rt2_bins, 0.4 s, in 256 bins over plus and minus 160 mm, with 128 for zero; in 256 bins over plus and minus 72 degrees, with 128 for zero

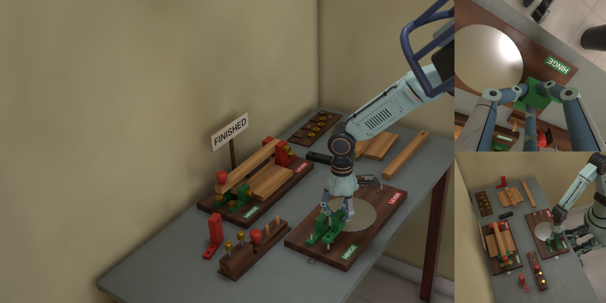R 334 238 108, -1 2 -100, -28 96 2, 19, tips 0 -14 145, 16 9 146, -16 10 146. Base. Camera -598 1171 1150, 73 -45 -52, -57 -82 -9

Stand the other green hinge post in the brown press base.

0 128 127 120 128 128 128 249 128 127 129 128 128 129 129 129 128 128 128 128
